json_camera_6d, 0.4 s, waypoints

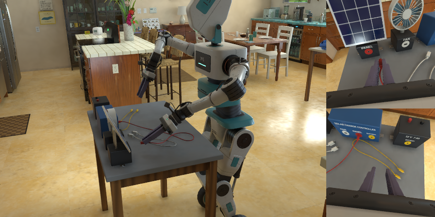R -150 -87 1983, -39 90 17, -32 -31 90, 34. L -89 161 1547, -81 59 1, -23 -33 92, 11. Base. Camera 736, -3 -94 -34
{"right": {"position": [-0.150, -0.087, 1.983], "rotation": [-0.862, -0.298, -0.411, -0.319, -0.311, 0.895], "gripper": 0.034}, "left": {"position": [-0.089, 0.161, 1.547], "rotation": [-0.547, -0.737, -0.397, -0.228, -0.326, 0.918], "gripper": 0.011}, "base": [0.000, 0.000, 0.000]}

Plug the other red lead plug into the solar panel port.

{"right": {"position": [-0.150, -0.087, 1.984], "rotation": [-0.862, -0.298, -0.411, -0.319, -0.311, 0.895], "gripper": 0.034}, "left": {"position": [-0.109, 0.188, 1.505], "rotation": [-0.530, -0.726, -0.439, -0.309, -0.316, 0.897], "gripper": 0.000}, "base": [0.000, 0.000, 0.000]}
